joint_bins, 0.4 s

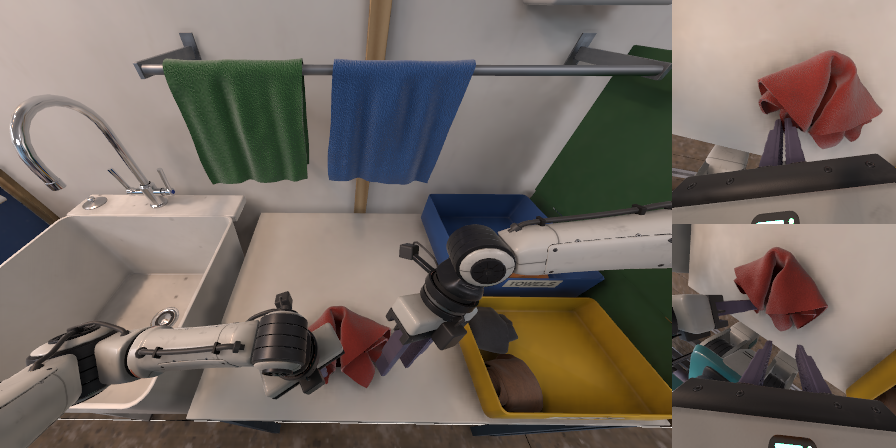R joints 96 48 -114 131 98 -59 56, 262 -108 890, -23 27 -93, 30 -89 -34, 44. L joints 40 27 -79 128 41 -97 119, 264 36 798, 7 -13 -99, 48 -87 14, 5. Torso joints 386. Base. Head 0 45. Camera 151 0 1358, 71 0 -71, 0 -100 0

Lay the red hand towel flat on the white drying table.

128 128 128 128 128 128 128 87 128 126 128 127 128 127 128 5 128 128 128 128 128 128
